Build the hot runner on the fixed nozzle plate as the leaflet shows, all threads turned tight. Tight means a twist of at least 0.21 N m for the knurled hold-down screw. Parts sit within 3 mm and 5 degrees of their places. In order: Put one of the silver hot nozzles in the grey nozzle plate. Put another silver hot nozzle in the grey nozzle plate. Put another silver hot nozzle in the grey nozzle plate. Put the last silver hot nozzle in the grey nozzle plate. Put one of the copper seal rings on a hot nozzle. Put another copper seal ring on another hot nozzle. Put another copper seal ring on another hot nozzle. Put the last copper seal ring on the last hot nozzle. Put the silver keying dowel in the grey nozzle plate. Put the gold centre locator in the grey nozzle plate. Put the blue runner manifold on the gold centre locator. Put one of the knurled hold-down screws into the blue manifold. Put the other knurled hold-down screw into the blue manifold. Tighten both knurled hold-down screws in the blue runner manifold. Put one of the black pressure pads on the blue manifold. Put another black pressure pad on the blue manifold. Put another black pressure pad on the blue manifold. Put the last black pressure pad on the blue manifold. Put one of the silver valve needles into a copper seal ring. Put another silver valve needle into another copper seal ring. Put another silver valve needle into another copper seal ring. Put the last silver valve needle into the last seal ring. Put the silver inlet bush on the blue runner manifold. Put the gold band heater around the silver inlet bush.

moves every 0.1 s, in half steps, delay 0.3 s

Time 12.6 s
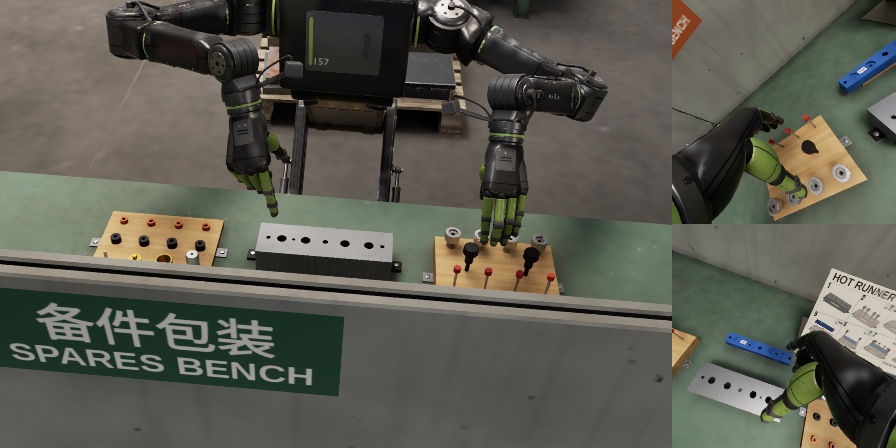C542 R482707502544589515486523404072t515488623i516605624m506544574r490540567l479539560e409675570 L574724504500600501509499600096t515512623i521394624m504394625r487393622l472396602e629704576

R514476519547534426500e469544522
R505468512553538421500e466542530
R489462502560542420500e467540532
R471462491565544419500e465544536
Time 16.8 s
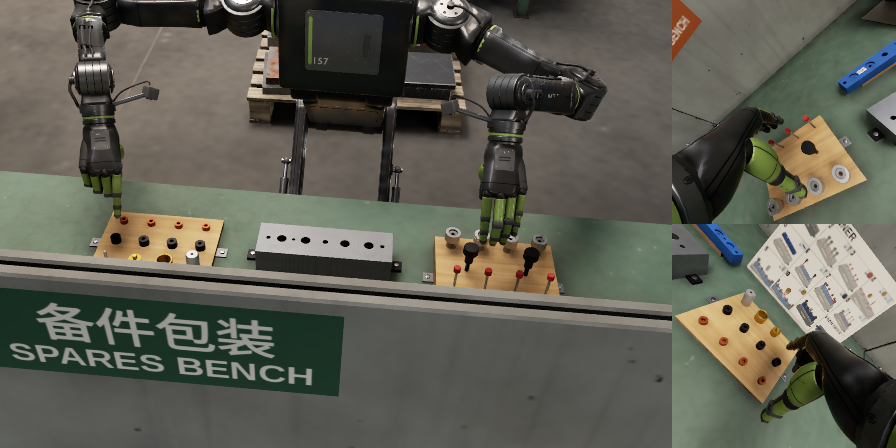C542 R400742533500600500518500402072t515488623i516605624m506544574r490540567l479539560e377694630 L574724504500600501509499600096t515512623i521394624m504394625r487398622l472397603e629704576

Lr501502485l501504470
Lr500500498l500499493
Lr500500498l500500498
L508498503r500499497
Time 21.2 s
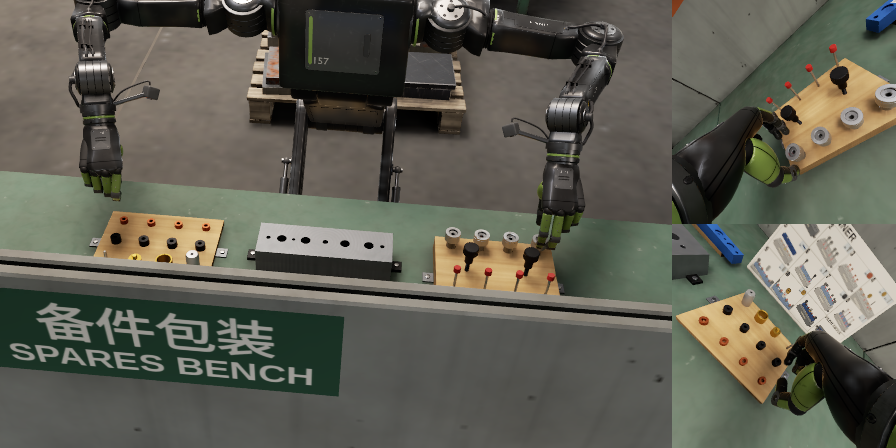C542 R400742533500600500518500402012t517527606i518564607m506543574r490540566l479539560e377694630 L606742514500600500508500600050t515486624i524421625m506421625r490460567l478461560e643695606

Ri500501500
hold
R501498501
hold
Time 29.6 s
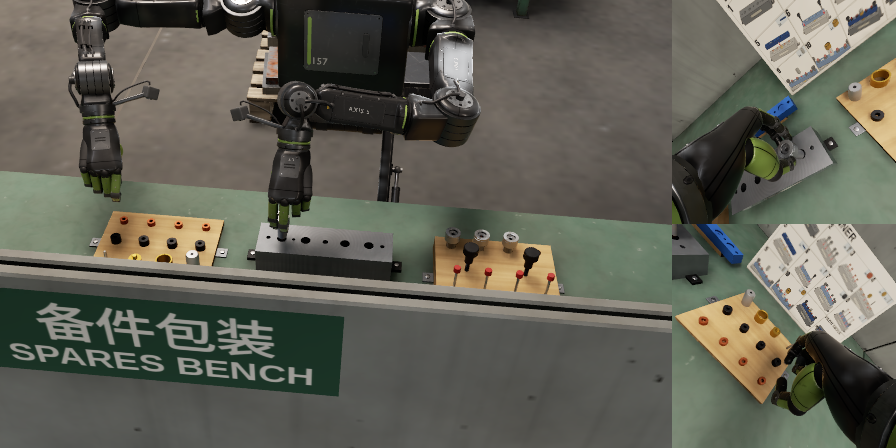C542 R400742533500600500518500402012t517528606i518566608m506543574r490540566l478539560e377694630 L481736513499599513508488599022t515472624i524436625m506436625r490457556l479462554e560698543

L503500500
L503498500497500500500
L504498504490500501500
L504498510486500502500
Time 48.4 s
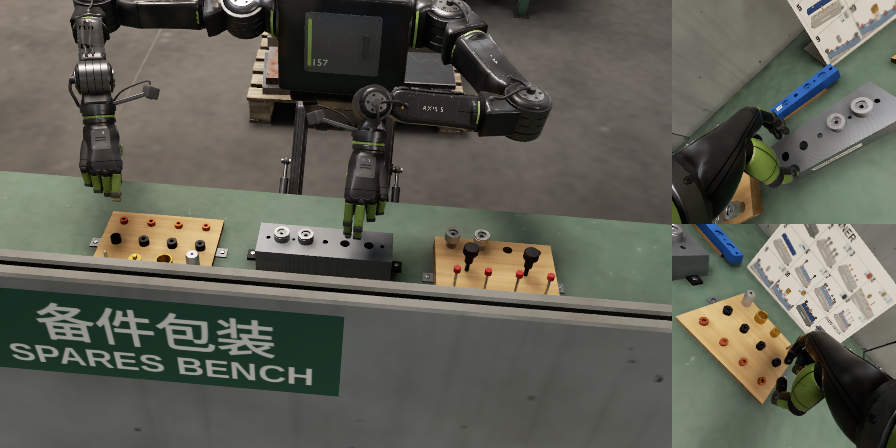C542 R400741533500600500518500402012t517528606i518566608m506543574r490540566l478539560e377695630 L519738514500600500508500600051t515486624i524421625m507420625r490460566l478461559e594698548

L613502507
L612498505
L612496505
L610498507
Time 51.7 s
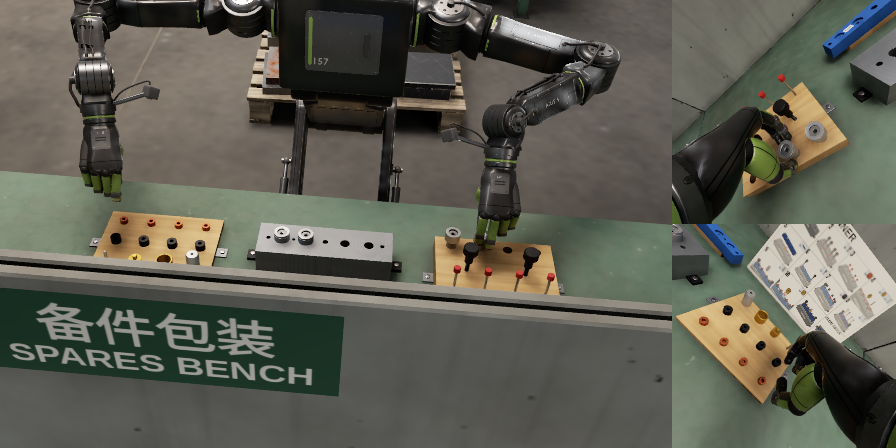C542 R400742533500600500518500402012t517528606i518566608m506543574r490540566l478539560e377695630 L578748517500600500508500600029t515477624i524433625m507434625r490460566l478461559e639698592

Lt501490498i499504499m500507498r500500499l501499499
Lt502484496i498507498m500510497r500500497l501499497
Lt502482495i499509497
Lt501481494i499509497m499510496r500500497
L500496503r500500497l500500498
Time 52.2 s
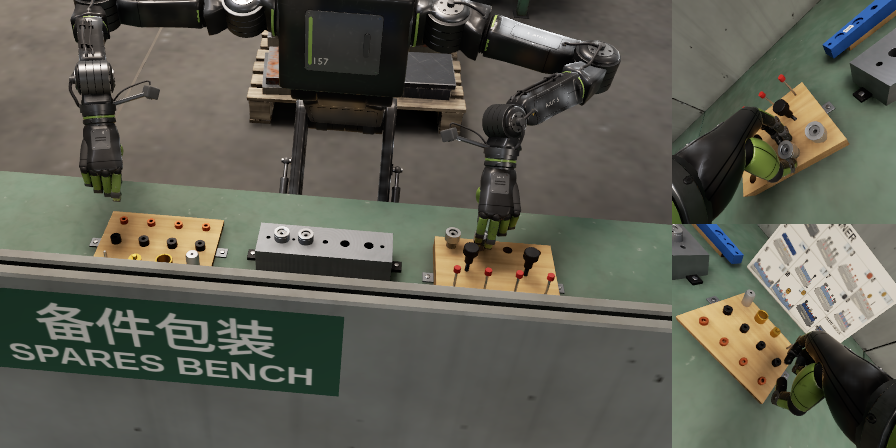C542 R400742533500600500518500402012t517528606i518566608m506543574r490540566l478539560e377695630 L578748517500600500508500600025t515475624i524435625m506434625r490460565l479461559e639698592

L500486503t501482495l500500498
L501472501r500500497l500500498
L501450501t502481494i498509497r500500497l500499498e500480497
L497434500l500499498
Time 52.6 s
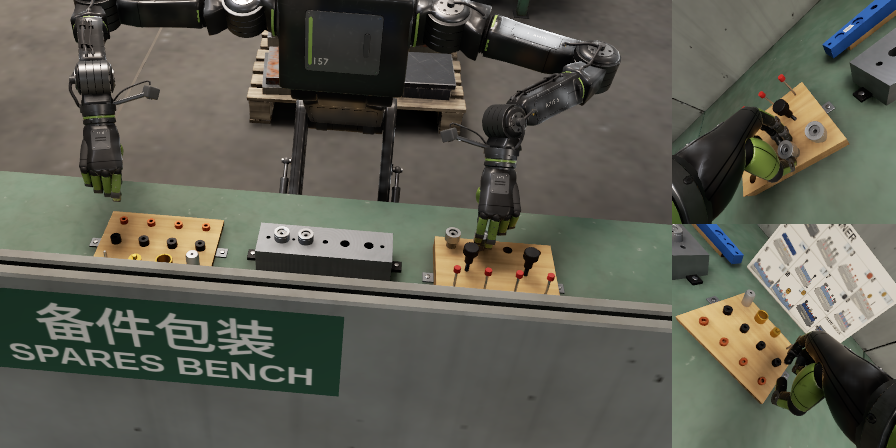C542 R400742533500600500518500402012t517528606i518566608m506543574r490540566l478539560e377695630 L578748517500600500508500600022t515473624i524436625m506435625r490460562l479460556e639698592

L483426499t502478493i498511497m500511496r500499498l500499498
L462432499t502476492i498512496m500513495l500499498
L434454494501500499500t502475491r499499499
L410480492i498513495m500513494r499499499l500499499
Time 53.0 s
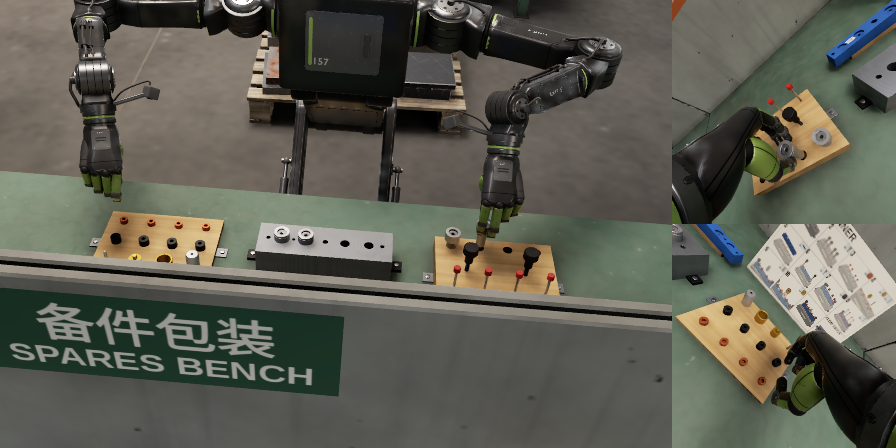C542 R400742533500600500518500402012t517528606i518566608m506543574r490540566l478539560e377695630 L578739517500600500508500600022t515473624i524436625m505435625r491460559l479460553e639695591

L399494491503498500500
L394496492
L396498494501500501500i498512496r500499499
L397498495e425494427
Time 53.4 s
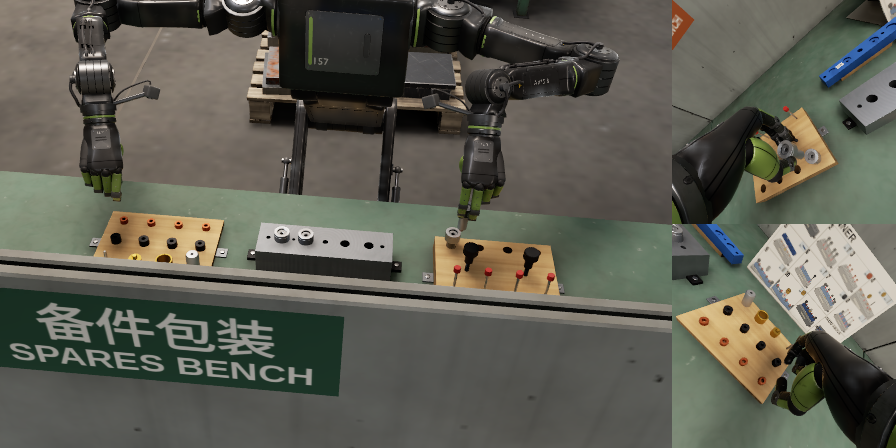C542 R400741533500600500518500402012t517528606i518566608m506543574r490540566l478539560e377695630 L564729515500600501508499600022t516473624i523436625m505436625r490459557l478459551e632693579

L398498494501500501500e419490435
L398496494e413490441
L398498494
L404498494501500501500
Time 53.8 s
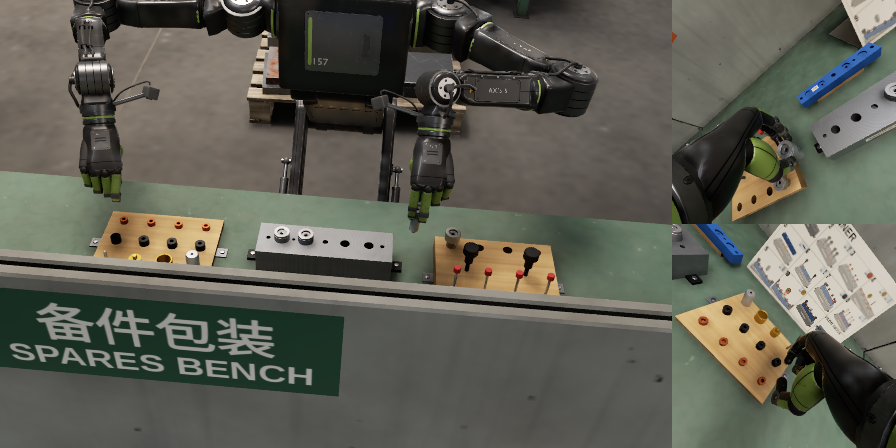C542 R400742533500600500518500402012t517528606i518566608m506543574r490540566l478539560e377694630 L541729513500600502508498600022t515473624i523436625m505436625r490458556l478458551e616693561

L424506495
L449514497
L477518499
L496514501
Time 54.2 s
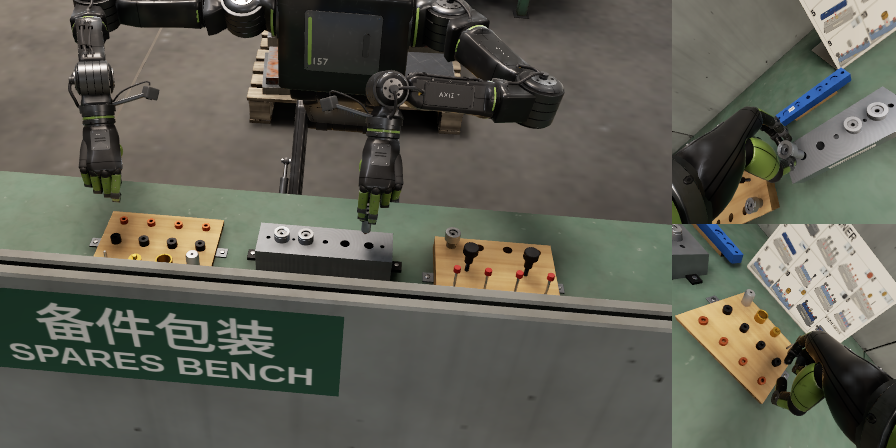C542 R400742533500600500518500402012t517528606i518566608m506543574r490540566l478539560e377694630 L519729512499600504508497600022t515473624i523436625m505436625r490458556l478458551e596692549

L503506503
L503500503
hold
hold
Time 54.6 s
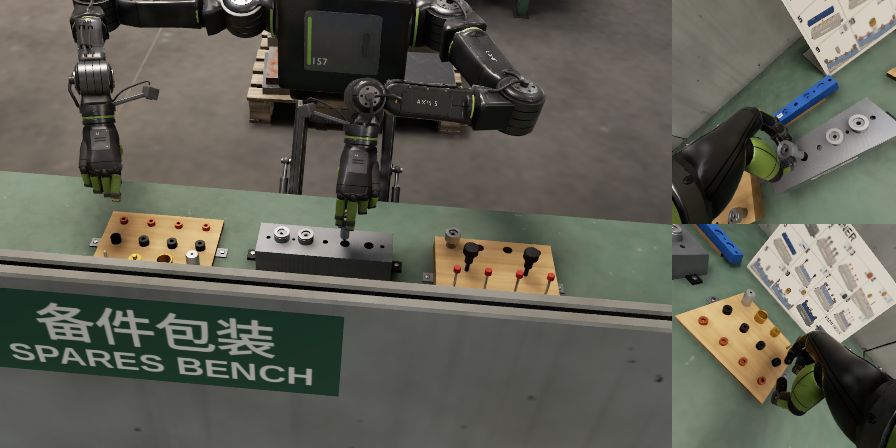C542 R400742533500600500518500402012t517528606i518566608m506543574r490540566l478539560e377694630 L511733511499600504508496600022t515473624i523436625m505436625r490458556l478458551e590694547

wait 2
L505498503
Lt501475491m500513495r500499499
hold
L501496501
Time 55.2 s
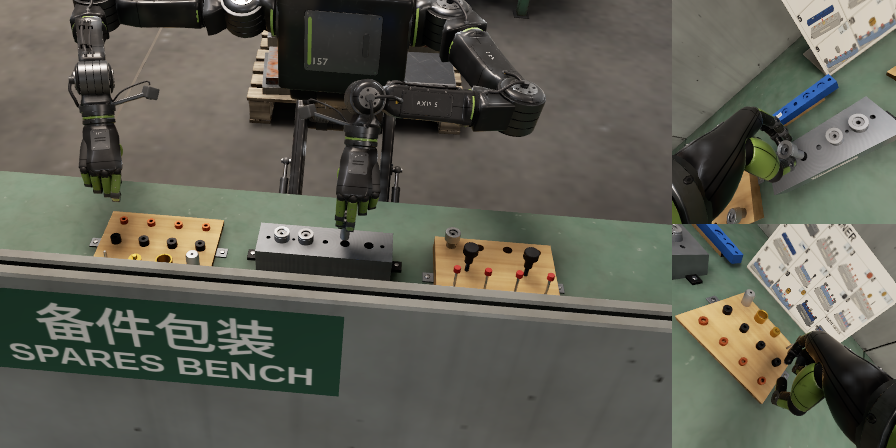C542 R400742533500600500518500402012t517528606i518566608m506543574r490540566l478539560e377694630 L511733511499600504508497600022t515473624i523436625m505436625r490458556l478458551e590694547

hold
Ll501502502
hold
hold
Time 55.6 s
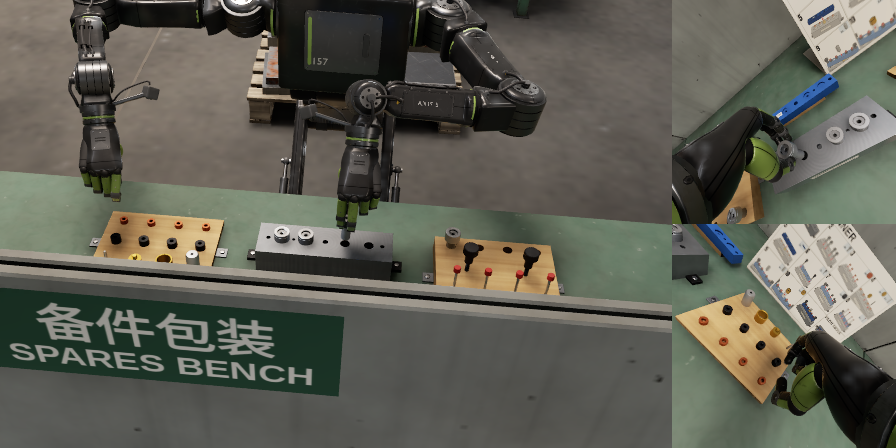C542 R400742533500600500518500402012t517528606i518566608m506543574r490540566l478539560e377694630 L512734511499600504508497600022t515473624i523436625m505435625r490457556l478458551e590694547

Ll502502502
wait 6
L500504500503500495500
L497510497508500491500
L498512494512500492500
L500512494513500497500
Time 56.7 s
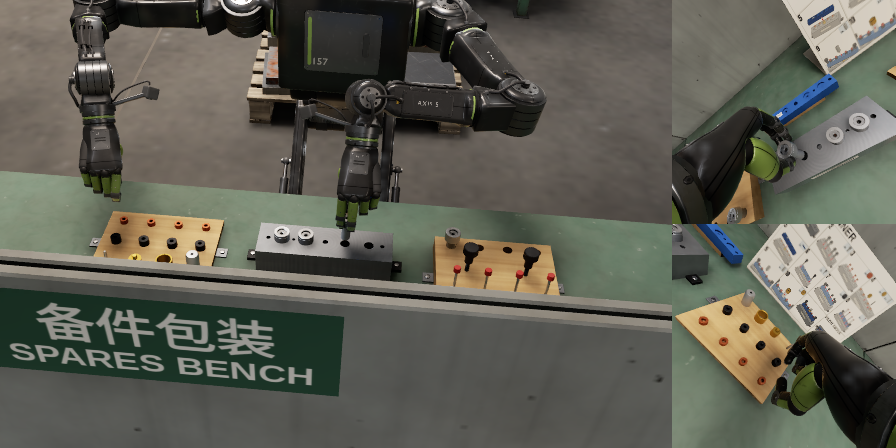C542 R400742533500600500518500402012t517528606i518566608m506543574r490540566l478539560e377694630 L512733511499600504508497600022t515473624i523436625m505435625r490457556l480462554e590694547

L503508497510500499500
L503504500
L501502501501500501500
L501500501
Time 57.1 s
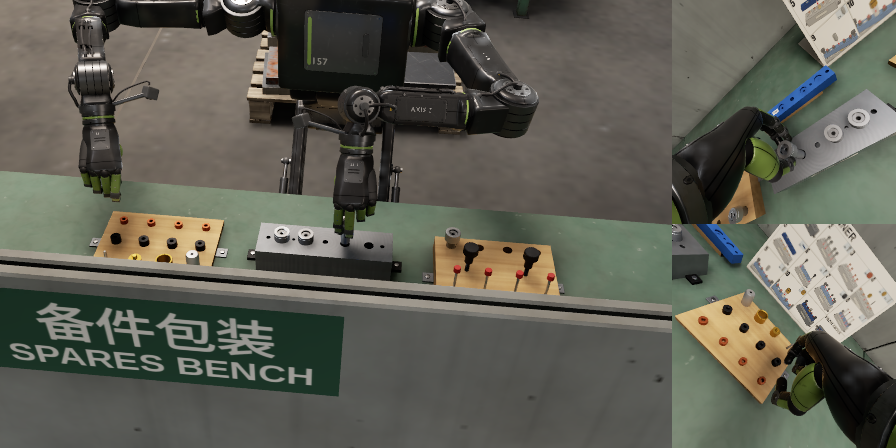C542 R400742533500600500518500402012t517528606i518566608m506543574r490540566l478539560e377694630 L511736510504599510507489599022t515473624i523436625m505435625r490457556l480462554e587694546

L501498499
L501500499497500500500
L503500503490500501500
L504498510483500502500e507496502
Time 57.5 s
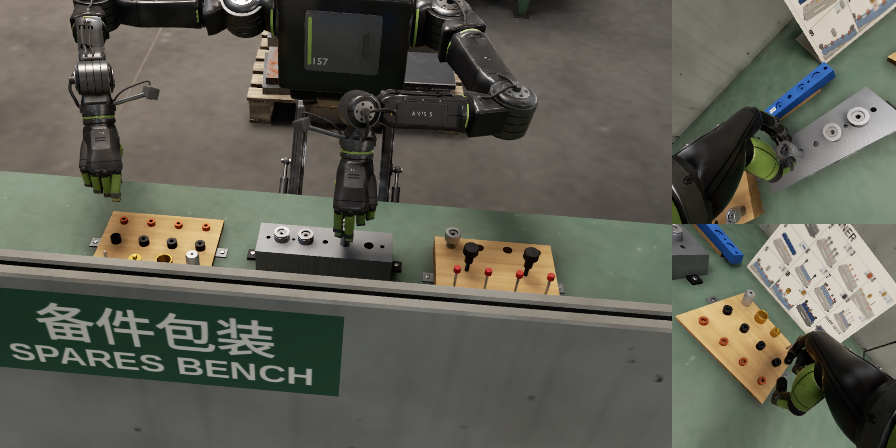C542 R400742533500600500518500402012t517528606i518566608m506543574r490540566l478539560e377694630 L511738510504599514508486599022t515473624i523436625m505435625r490457556l480462554e586695546

L503498513483500502500e514496504
L503498513484500500500
L502498509490500501500
hold
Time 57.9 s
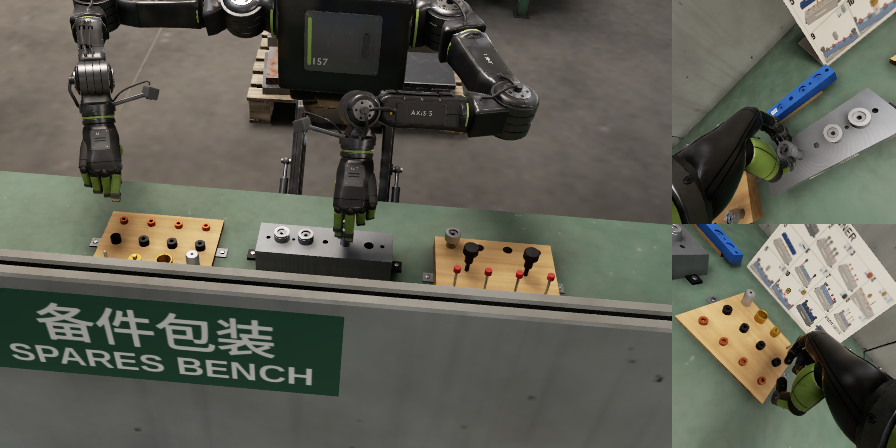C542 R400742533500600500518500402012t517528606i518566608m506543574r490540566l478539560e377695630 L511738510503600507508492599022t514473624i523436625m505435625r490457556l480462554e588695546

L501498501
hold
L501498501
L501508501
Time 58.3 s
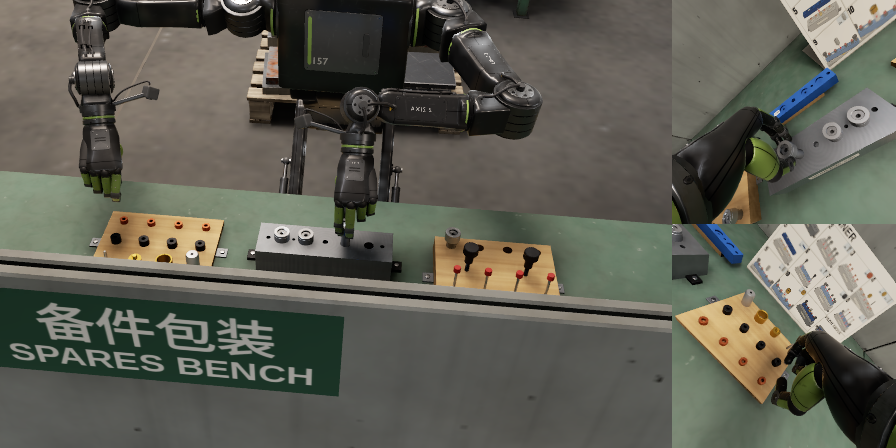C542 R400742533500600500518500402012t517528606i518566608m506543574r490540566l478539560e377694630 L511739511503600500508500600022t514473624i523436625m505435625r490457556l480462554e589695546

L503520503
L503530503
L501534501
L503524500
L503514503
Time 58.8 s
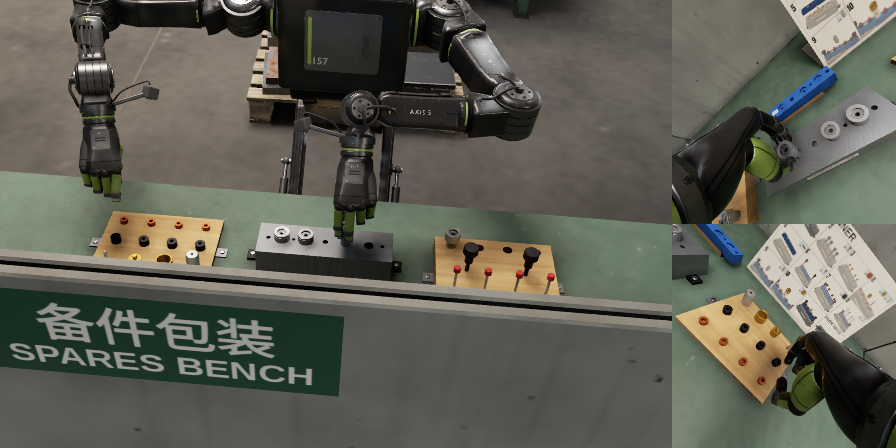C542 R400742533500600500518500402012t517528606i518566608m506543574r490540566l478539560e377694630 L511741511503600500508500600022t514473624i523436625m505435625r490457556l480462554e589697546

hold
hold
Lt501481494i499509497m500510496l500500501
Lt500493498i499503499m500504499l500500501
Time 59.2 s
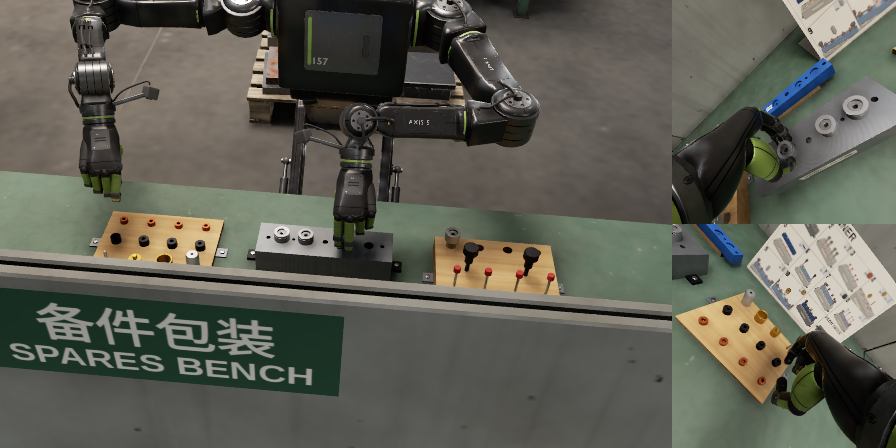C542 R400742533500600500518500402012t517528606i518566608m506543574r490540566l478539560e377694630 L511747511503600500508500600022t514473624i523436625m505435625r490457556l480462554e589700547

Lt500501500i500499500m500499500l501500500
Lt500503500i500497500m500497500l501500500
Lt500505500i500495500m500495500
Lt501513500i500485500m500485499r500502504l500500502
Li500487500
Lt501507500i500491500m501492499r500502507l500499504
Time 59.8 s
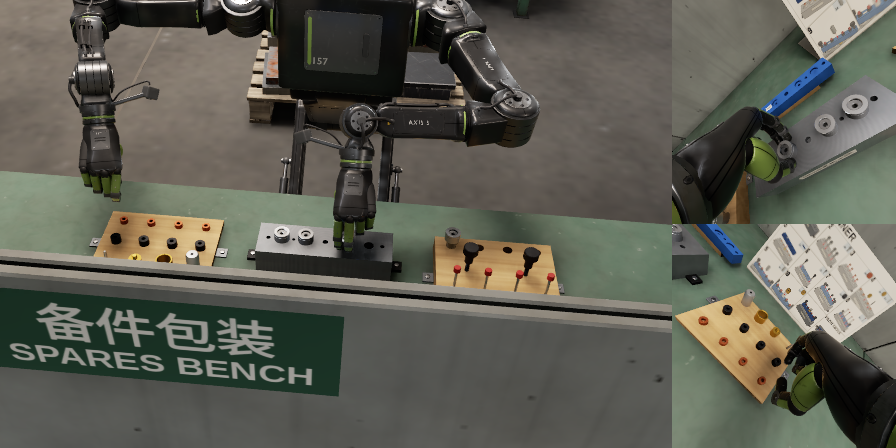C542 R400742533500600500518500402012t517528606i518566608m506543574r490540566l478539560e377694630 L511747511503600500508500600027t514475624i523434625m505433626r490457556l480462554e589700547

Lm501499500r500500504
Lr500500503l500499503
Lr500500502
Lr500500502
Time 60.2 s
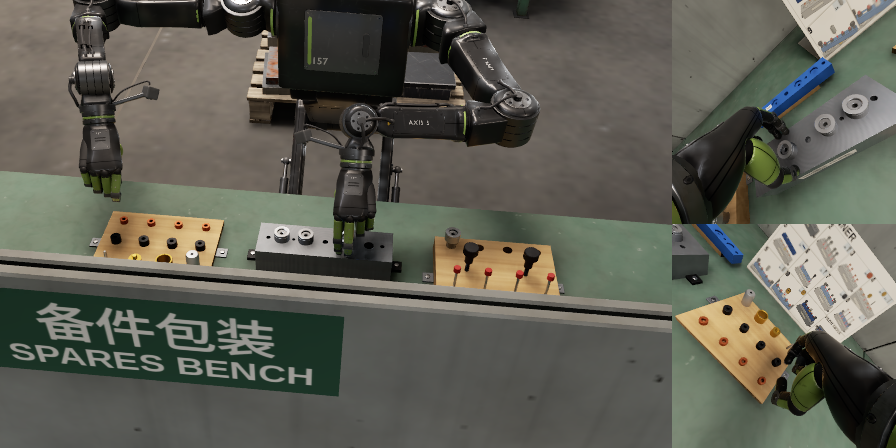C542 R400742533500600500518500402012t517528606i518566608m506543574r490540566l478539560e377694630 L511747512503600500508500600051t515486624i523421625m506420625r490459561l479461557e589700547

Lr500500502
Lr500500502
L501496501
L501488501r500501501
L504474502
L520460504
L539456505e539472511
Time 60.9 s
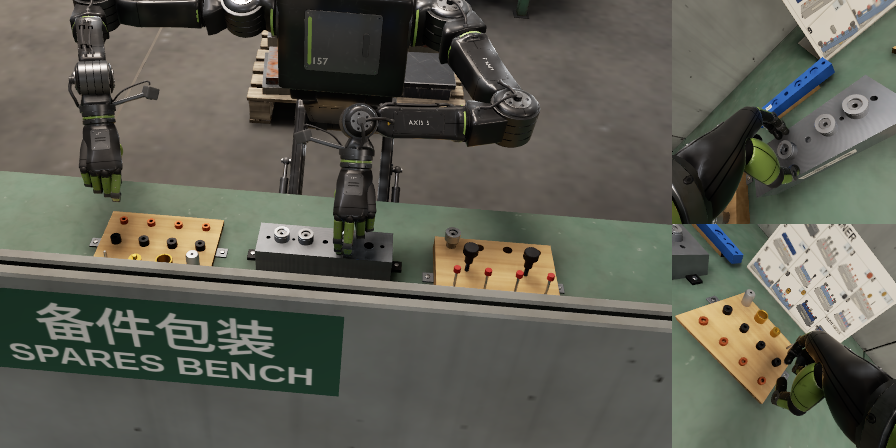C542 R400742533500600500518500402012t517528606i518566608m506543574r490540566l478539560e377694630 L511747512503600500508500600050t515486624i523421625m506421625r490459565l479461559e589700547

L569470509
L593488511501500501500
L603500513
L603498513500500503500
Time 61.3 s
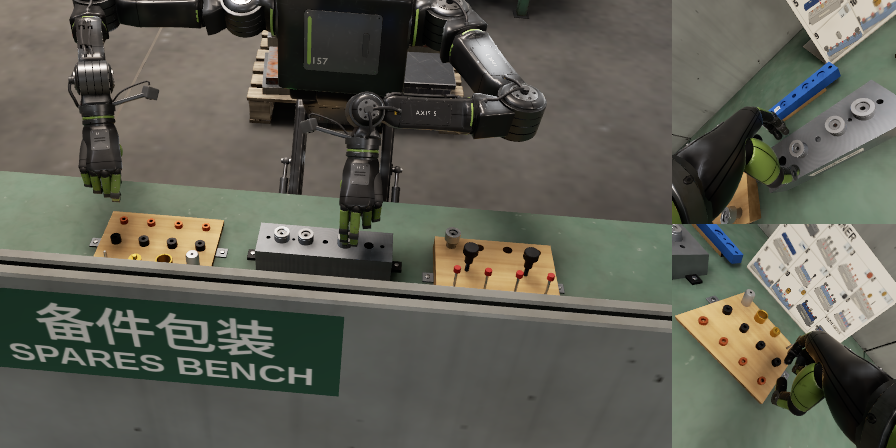C542 R400742533500600500518500402012t517528606i518566608m506543574r490540566l478539560e377694630 L515740512503600500508500600050t515486624i523421625m506421625r490460566l479461559e593696548

L601498515
L601500515
L603498513
L597500513500502503500
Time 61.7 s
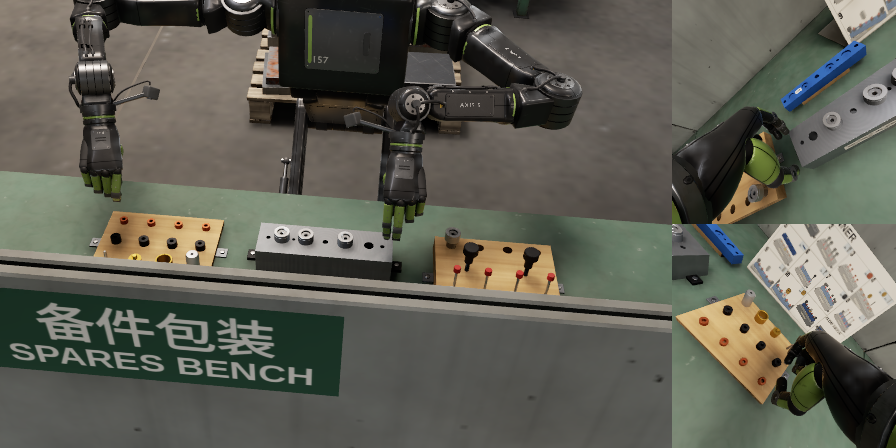C542 R400742533500600500518500402012t517528606i518566608m506543574r490540566l478539560e377694630 L536739514501600500508500600050t515486624i523421625m506421625r490460566l479461559e612696558

L576508510
L551516506500500500500
L524518503
L507516502
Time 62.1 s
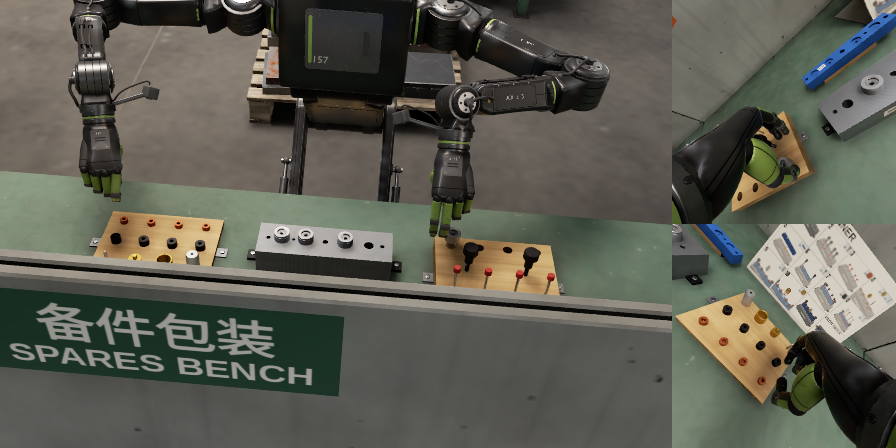C542 R400742533500600500518500402012t517528606i518566608m506543574r490540566l478539560e377694630 L558739517500600500508500600050t515486624i523421625m506421625r490460566l479461559e629696575

L501508501
L501502501
hold
hold
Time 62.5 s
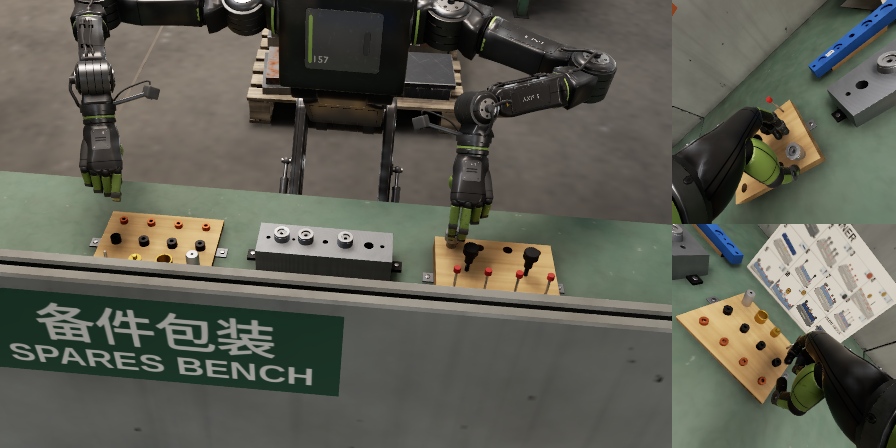C542 R400742533500600500518500402012t517528606i518566608m506543574r490540566l478539560e377694630 L564743518500600500508500600050t515486624i523421625m506421625r490460566l479461559e633697581

hold
hold
L499498501
Le501492499
L500498500
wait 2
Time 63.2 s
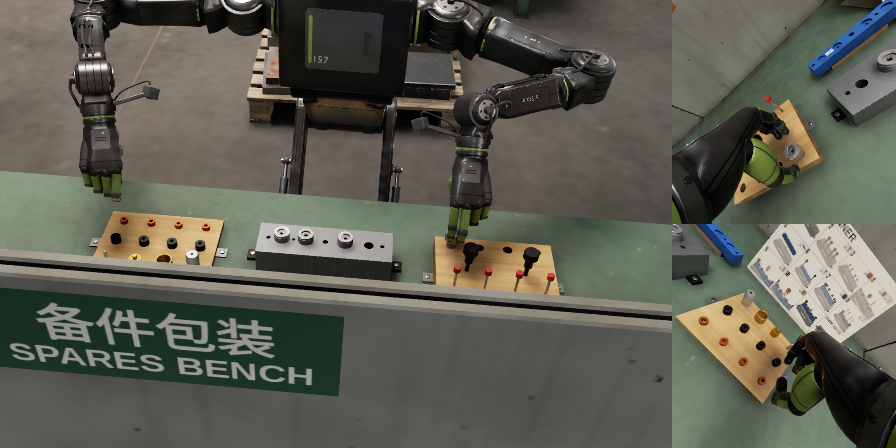C542 R400742533500600500518500402012t517528606i518566608m506543574r490540566l478539560e377694630 L564743518500600500508500600050t515486624i523421625m506421625r490460566l479461559e633697581

L501510501t500495500i500505500m500505500
L501520501
L501522501m500505500
L501518501t500497500i500504500m500505500
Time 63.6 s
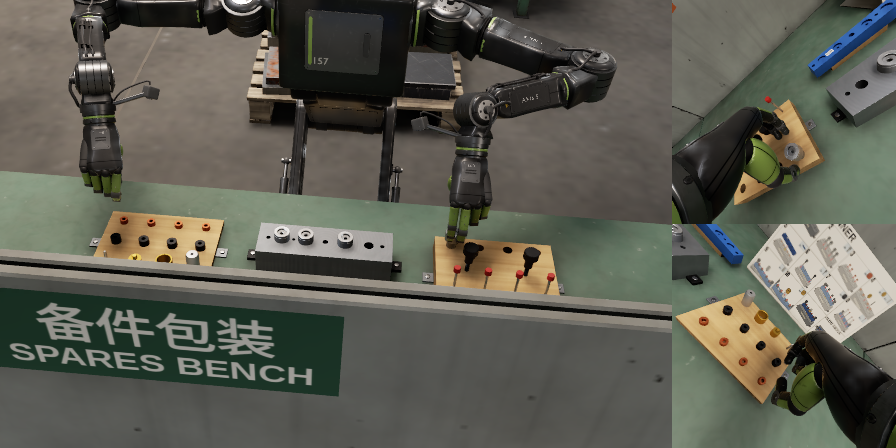C542 R400742533500600500518500402012t517528606i518566608m506543574r490540566l478539560e377694630 L564743518500600500508500600050t515486624i523421625m506421625r490460566l479461559e633696581

L501512501t500497500i500504500m500505500
Lt500497500i500504500m500505500
Lt500497500i500504500m500505500
Lt500497500i500504500m500505500
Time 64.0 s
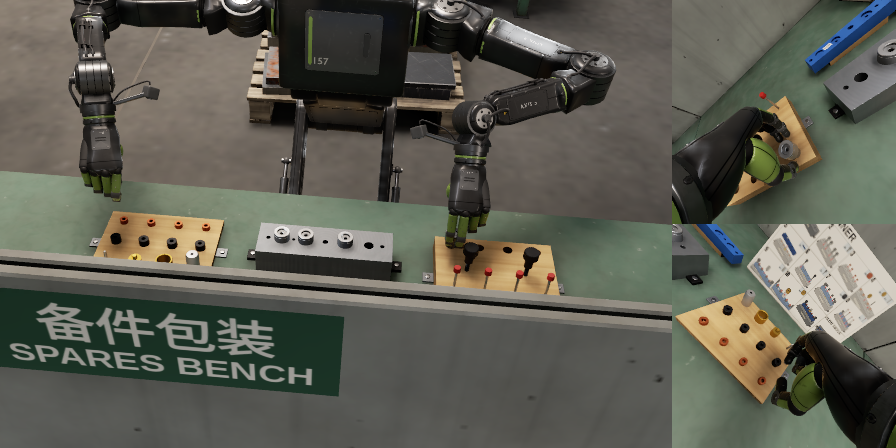C542 R400742533500600500518500402012t517528606i518566608m506543574r490540566l478539560e377694630 L564747518500600500508500600040t515481624i523426625m506427625r490460566l479461559e633698581

Li500504500m500505500
Lt500497500i500504500m500505500
Lt499497500i500504500m500499500
Lt499497500i500504500m500499500
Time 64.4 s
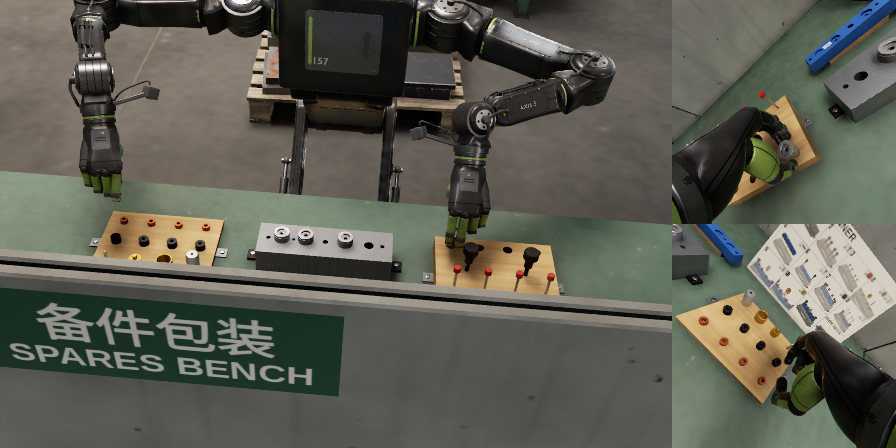C542 R400742533500600500518500402012t517528606i518566608m506543574r490540566l478539560e377694630 L564748518500600500508500600031t515478624i523431625m506433625r490460566l479461559e633698581

Lt500502500i500504500
Lt501495499i500502499m500504499
Lt502484496i499506498m500509497r500500498l500500498
Lt502475493i498510496m499513495r500500497
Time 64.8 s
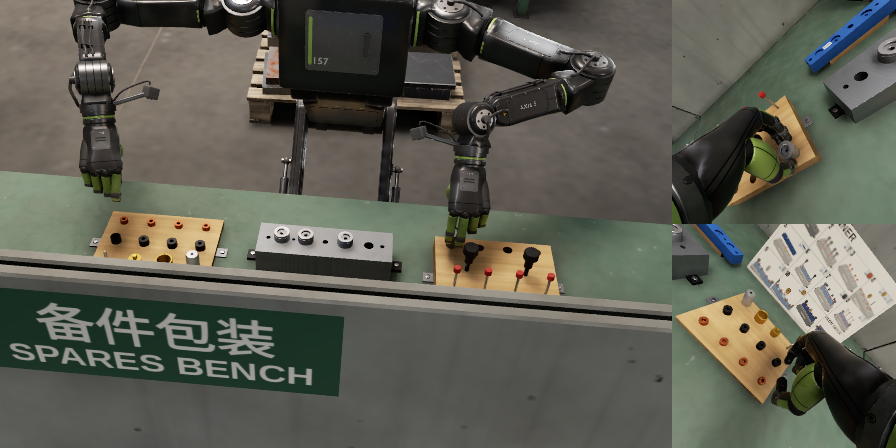C542 R400742533500600500518500402012t517528606i518566608m506543574r490540566l478539560e377694630 L564748518500600500508500600026t515476624i524435625m506434625r490460566l479461559e633698581

L501496501t501480495i499509497m499510496l501500497
L501486501t501482495i499510497r500500497
L500472500m500510496r500500497l501499498
L500450500l500500498
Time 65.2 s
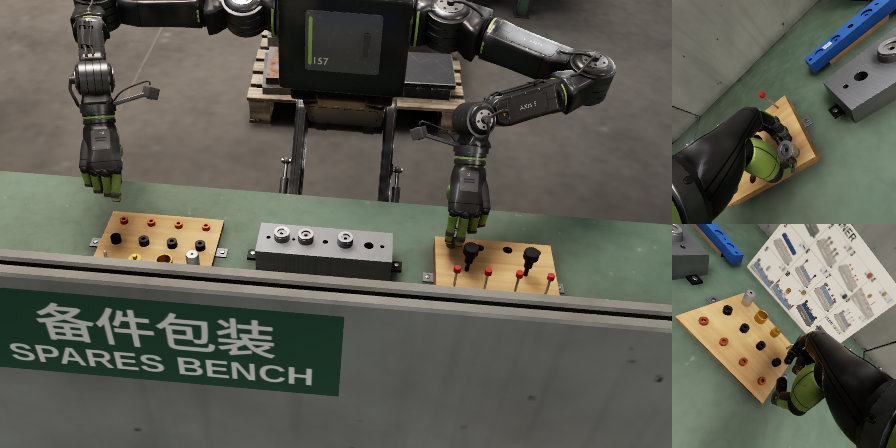C542 R400742533500600500518500402012t517528606i518566608m506543574r490540566l478539560e377694630 L564748518500600500508500600023t515473624i523436625m506436625r490460564l479461558e633698581

L499434501r500500497l500500498
L486426499t501479494i498510497m500511496l500500498
L469430495t502477493i498511497m500513495r500499497l500499498
Re501500501 L440452489503500500500t502474491i498513496m499514494l500499498e458478444
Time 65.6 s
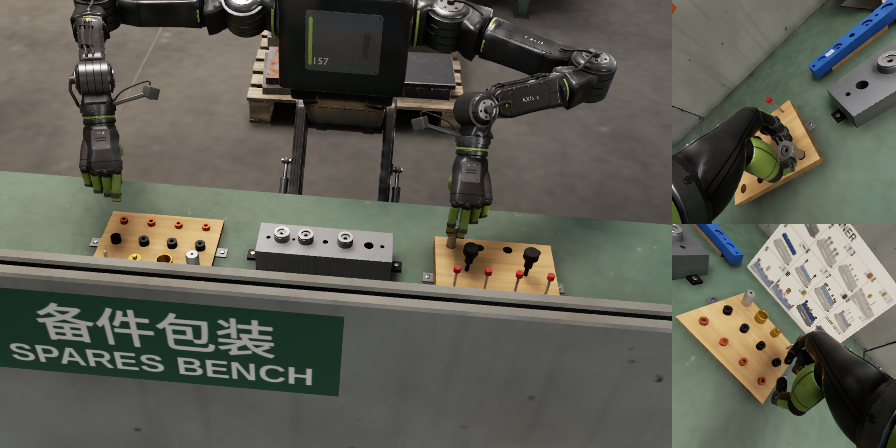C542 R400742533500600500518500402012t517528606i518566608m506543574r490540566l478539560e377694630 L564741518500600500508500600023t515474624i524437625m506436625r491460561l479460555e633696581

L415478485504500502500m499514494l500499498
L401490481504500502500r499499499
L398496481504500502500r499499499l500499499
L399498482504500502500
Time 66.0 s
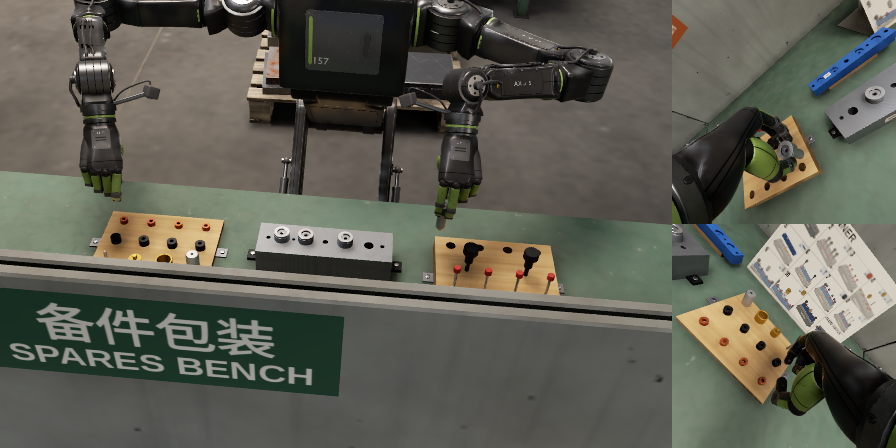C542 R400741533500600500518500402012t517528606i518566608m506543574r490540566l478539560e377694630 L554729516500600501508499600022t515473624i524437625m506436625r491459558l479459553e628692573

L406500484e416492444
L428510489501500501500r500499499e437498462
L457522493e463508479
L483524499
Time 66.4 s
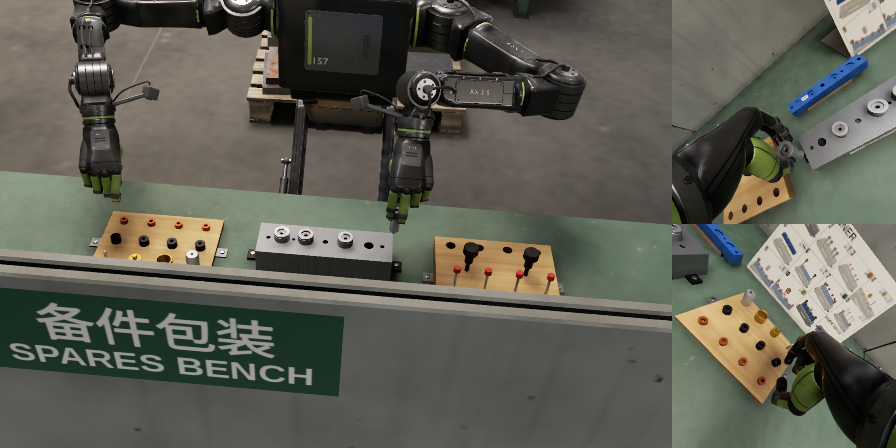C542 R400742533500600500518500402012t517528606i518566608m506543574r490540566l478539560e377694630 L532729511499600505508495600022t515473624i524437625m506436625r490458557l478458551e610691557

L497516500
L501506501
hold
hold
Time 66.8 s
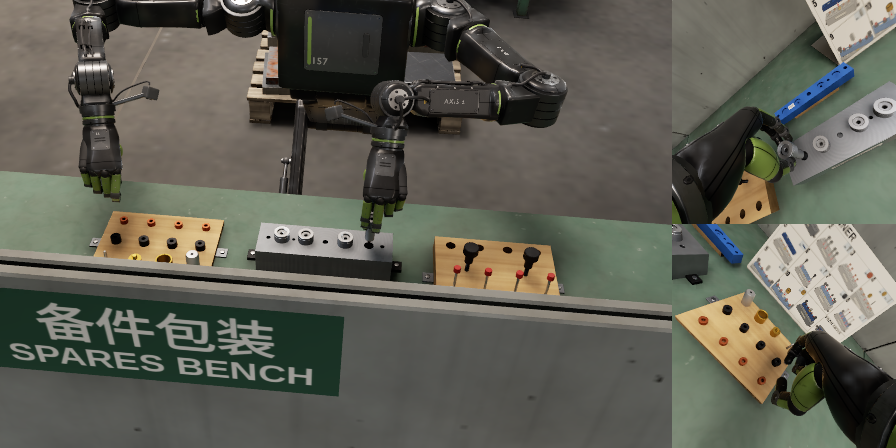C542 R400742533500600500518500402012t517528606i518566608m506543574r490540566l478539560e377694630 L523733510499600505508495600022t515473624i524437625m506436625r490458556l478458551e601692551

Lr500499500l501502502
hold
L504498502
Ll501502502
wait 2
